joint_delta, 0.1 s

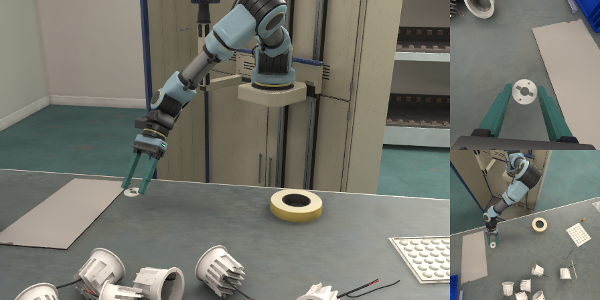R joints 50 59 -48 116 130 46 64, 223 -742 829, 18 -61 -77, -96 -28 0, 46. Torso joints 670. Camera 1191 -1329 1370, -68 64 -37, 69 73 0

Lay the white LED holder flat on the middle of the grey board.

R566514509429445491537497
